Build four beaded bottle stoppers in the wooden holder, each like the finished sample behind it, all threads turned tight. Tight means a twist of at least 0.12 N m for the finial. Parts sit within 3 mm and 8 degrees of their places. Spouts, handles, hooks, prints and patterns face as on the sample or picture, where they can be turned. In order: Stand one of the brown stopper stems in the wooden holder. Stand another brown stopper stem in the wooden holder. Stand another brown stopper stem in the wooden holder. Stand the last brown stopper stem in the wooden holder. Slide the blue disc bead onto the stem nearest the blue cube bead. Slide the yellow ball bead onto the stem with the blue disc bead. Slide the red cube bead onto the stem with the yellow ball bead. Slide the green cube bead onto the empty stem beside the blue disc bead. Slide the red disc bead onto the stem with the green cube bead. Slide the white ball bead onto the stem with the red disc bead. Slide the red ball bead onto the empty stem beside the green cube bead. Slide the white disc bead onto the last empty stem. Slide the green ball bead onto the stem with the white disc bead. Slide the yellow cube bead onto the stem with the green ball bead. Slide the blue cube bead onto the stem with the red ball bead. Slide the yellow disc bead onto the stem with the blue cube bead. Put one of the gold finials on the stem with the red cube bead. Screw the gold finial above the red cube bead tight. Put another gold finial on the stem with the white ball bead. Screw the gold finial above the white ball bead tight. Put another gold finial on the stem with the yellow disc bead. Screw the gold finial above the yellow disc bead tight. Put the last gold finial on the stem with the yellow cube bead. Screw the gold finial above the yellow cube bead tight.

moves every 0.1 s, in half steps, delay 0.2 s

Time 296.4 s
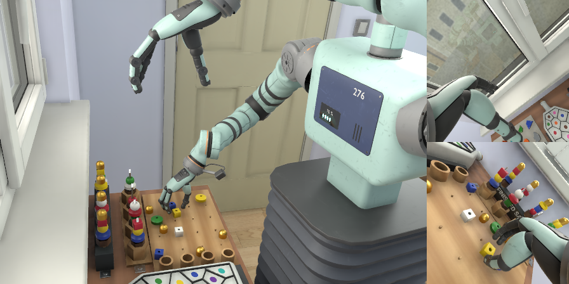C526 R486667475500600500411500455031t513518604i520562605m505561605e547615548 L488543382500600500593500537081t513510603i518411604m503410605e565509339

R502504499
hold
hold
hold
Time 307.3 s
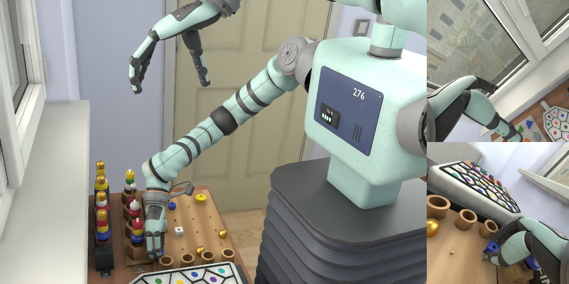C526 R479669433512598484482487403019t513524604i520556605m505554606e518617521 L488543381500600500593500537081t513510603i518411604m503410605e565509339

Rt500506498i500496499
R502496499t500506499
R502484499
R500468500
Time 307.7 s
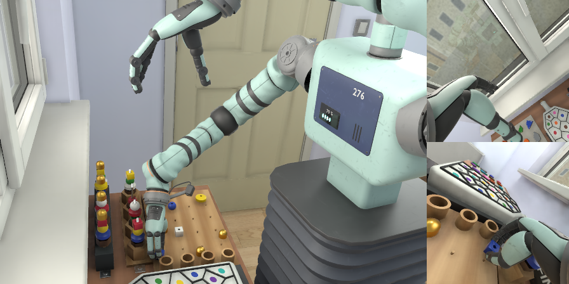C526 R479669433511598484482486403017t513524604i520554605m506554605e518617521 L488543382500600500593500537081t513510603i518411604m503410605e565509339

R497442505500504500500
R496420514500510500500
R489410526500518500500e492472538
R481410536500528500500t500509497m499495498
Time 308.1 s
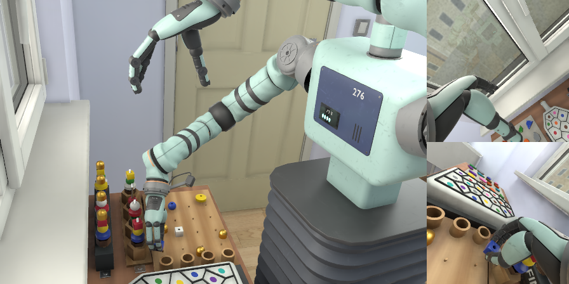C526 R478657434510598484478487403017t513524604i520554605m506553605e515612526 L488543382500600500593500537081t513510603i518411604m503410605e565509339

R474422549500536500500t501510497i499496499
R472440554500540500500
R470464554500542500500
R470484554500542500500
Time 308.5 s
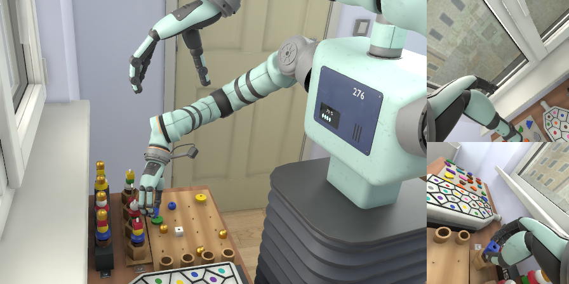C526 R473642443507598482458486410017t513524604i520554605m505553605e515607534 L488543382500600500593500537081t513510603i518411604m503410605e565509339

R472494556500542500500
R470498556500542500500e530510518
R470498554500542500500e530514512
R472498554500542500500
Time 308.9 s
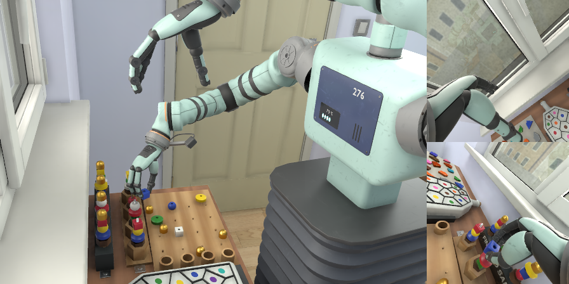C526 R465639457500598480428486431017t513524604i520554605m505553605e522606542 L488543382500600500593500537081t513510603i518411604m503410605e565509339

R473498551501540502500
R476498546502536501500
R483498534502526501500
R491498519500516500500
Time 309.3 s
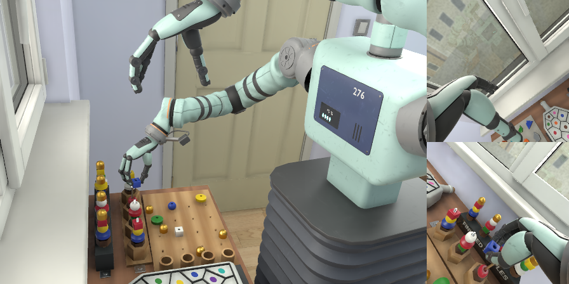C526 R459639467495598481413486453017t513524604i520554605m505553605e527607544 L488543382500600500593500537081t513510603i518411604m503410605e565509339

R496498509500508500500t500508498
Rt499506499i500497500m500496499
hold
Ri500497499
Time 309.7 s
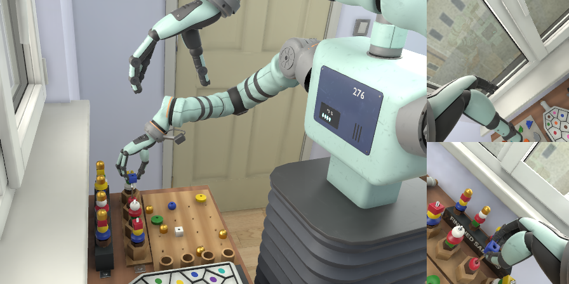C526 R457639471493598482408486463017t513524604i520554605m505553605e528609545 L488543382500600500593500537081t513510603i518411604m503410605e565509339

Rt500507498
R503500497
R504506499
R502510499
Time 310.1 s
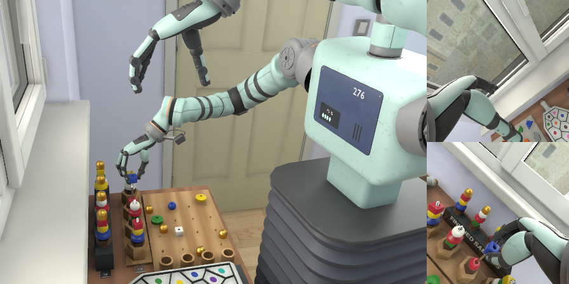C526 R457639471493598482408486463017t512524604i520554605m505553605e528609545 L488543382500600500593500537081t513510603i518411604m503410605e565509339

R502514499501498502500
R502516499
R504518499500500500500
R502522499
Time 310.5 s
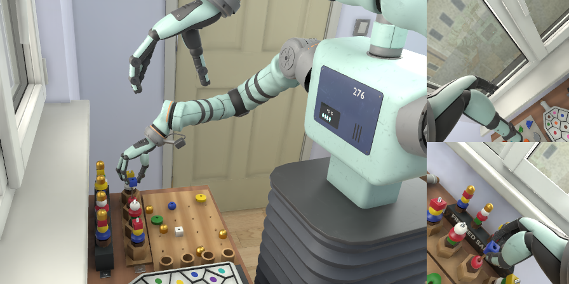C526 R457643471492598482409486462017t512524604i520554605m505553605e530610544 L488543382500600500593500537081t513510603i518411604m503410605e565509339

R502524499
R504526499
R502524499
R502516499
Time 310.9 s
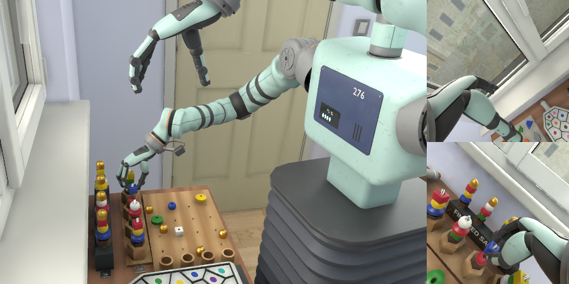C526 R457648471493598482408486462017t512524604i520554605m505553605e531612543 L488543382500600500593500537081t513510603i518411604m503410605e565509339

R502506499
R502500501
hold
hold
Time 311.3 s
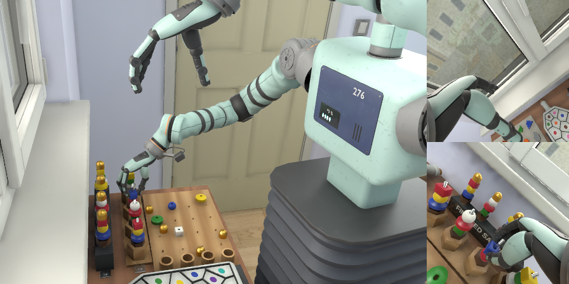C526 R457652471493598482408486462017t512524604i520554605m505553605e532613542 L488543382500600500593500537081t513510603i518411604m503410605e565509339

Rt502507498
Rt501505499i500498500m500497499
Rt500502500i500499500m500499500
Rt499499500i500501500m500501500
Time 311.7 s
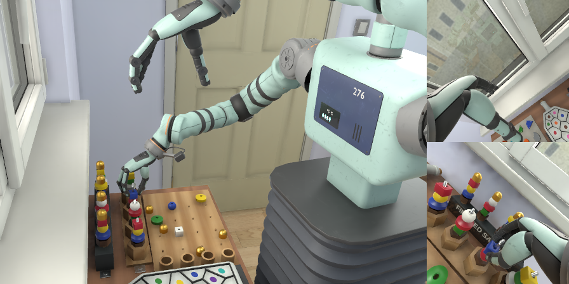C526 R457652471493598482408486462017t513524604i520554605m505553605e532613542 L488543382500600500593500537081t513510603i518411604m503410605e565509339

Rt499499500m500502500
Rt500498500i500502500m500502500
Rt500498500i500503500m500503500
Rt500495500i500506500m500507500
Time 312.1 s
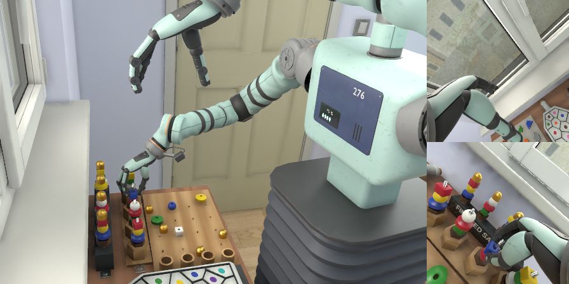C526 R457652471493598482408486462020t512522604i520555605m505555606e532613542 L488543382500600500593500537081t513510603i518411604m503410605e565509339

Rt500489500i500511500m500512500
Ri500511500m500511500
hold
Rt501496500
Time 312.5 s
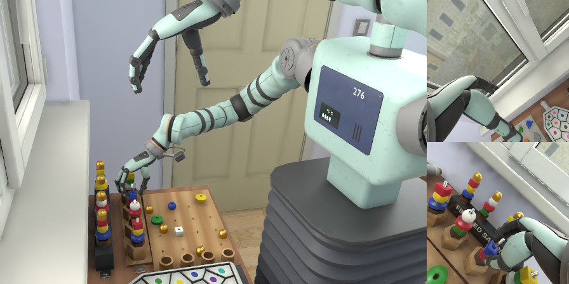C526 R457652471493598482408486462039t512513605i520565605m505566606e532613542 L488543382500600500593500537081t513510603i518411604m503410605e565509339

hold
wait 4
R502494499
R502484499
R504470499
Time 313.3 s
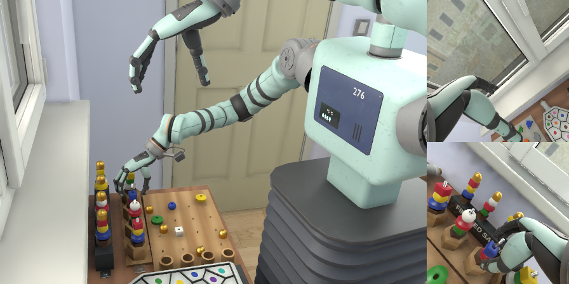C526 R457652471493598482408486462046t513510605i520568605m505569606e532613542 L488543382500600500593500537081t513510603i518411604m503410605e565509339

R511454503502500499500
R523448508
R545462520506498498500
R567484531507498496500
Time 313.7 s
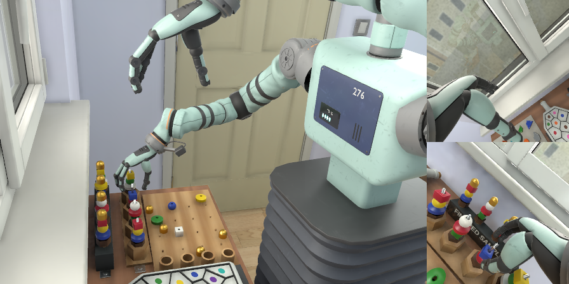C526 R458646472493598483408487462046t513510605i520568605m505569606e531611544 L488543382500600500593500537081t513510603i518411604m503410605e565509339

R579508538507498496500
R584528541509498495500
R579546538509498495500
R572558536510500497500
